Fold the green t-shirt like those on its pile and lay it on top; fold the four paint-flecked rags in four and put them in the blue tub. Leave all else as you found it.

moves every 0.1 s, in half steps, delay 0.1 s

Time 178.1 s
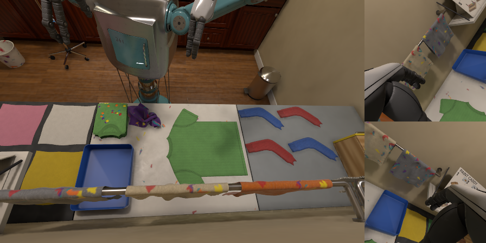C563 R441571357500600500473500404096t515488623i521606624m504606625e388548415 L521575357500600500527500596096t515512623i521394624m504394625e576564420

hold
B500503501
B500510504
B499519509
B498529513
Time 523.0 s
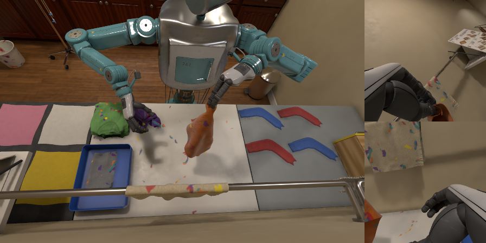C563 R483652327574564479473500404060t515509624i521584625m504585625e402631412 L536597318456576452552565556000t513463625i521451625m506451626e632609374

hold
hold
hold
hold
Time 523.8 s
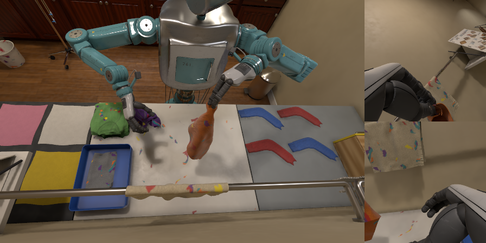C563 R483652327574564479473500404060t515509624i521584625m504585625e402631412 L537597318456576452552565556000t513463625i521451625m506451626e633609374

hold
hold
hold
hold
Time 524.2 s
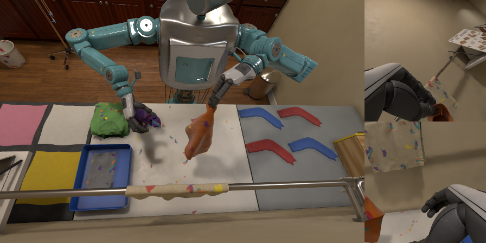C563 R483652327574564479473500404060t515509624i521584625m504585625e402631412 L537597318456576452552565556000t513463625i521451625m506451626e633609374

hold
hold
hold
hold
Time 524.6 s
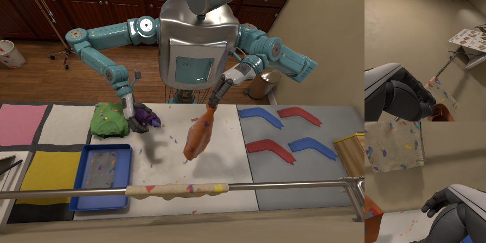C563 R483652327574564479473500404060t515509624i521584625m504585625e402631412 L537597318456576452552565556000t513463625i521451625m506451626e633609374

hold
hold
hold
hold
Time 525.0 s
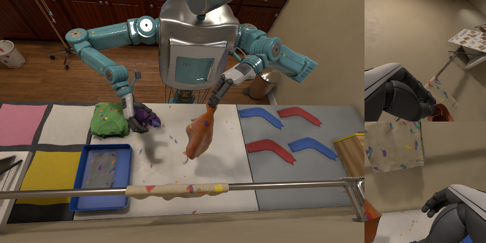C563 R483652327574564479473500404060t515509624i521584625m504585625e402631412 L537597318456576452552565556000t513463625i521451625m506451626e633609374

hold
hold
hold
hold
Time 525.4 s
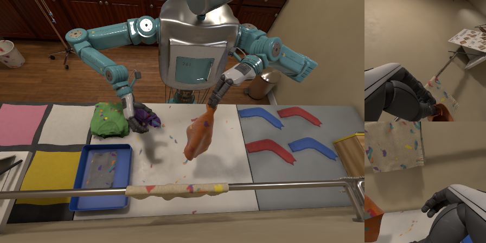C563 R483652327574564479473500404060t515509624i521584625m504585625e402631412 L537597318456576452552565556000t513463625i521451625m506451626e633609374

hold
hold
hold
hold
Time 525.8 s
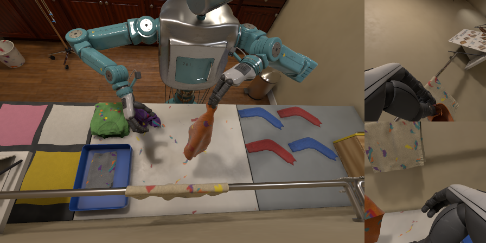C563 R483652327574564479473500404060t515509624i521584625m504585625e402631412 L537597318456576452552565556000t513462625i521451625m506451626e633609374

hold
hold
hold
hold
